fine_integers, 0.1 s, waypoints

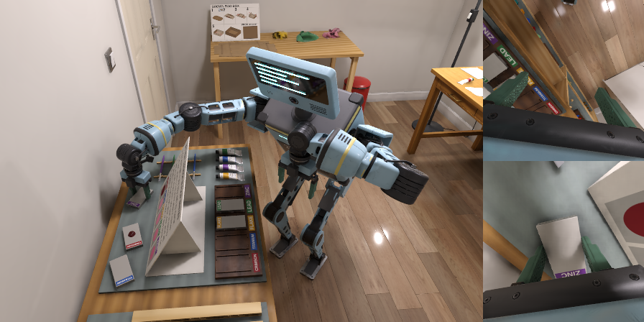R 685 -416 28, -1 0 -100, -34 94 1, 58. L 408 144 214, 0 0 -100, 0 100 0, 110. Base. Camera 1126 538 972, -58 -52 -63, -66 75 -1
68534,-41603,2809,5418,-30872,-94,5757,40751,14403,21373,16,-31414,4,11000,0,0,0

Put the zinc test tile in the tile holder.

68065,-42059,7003,5422,-30876,-83,5166,40750,14405,21373,16,-31414,4,11000,-40,71,8
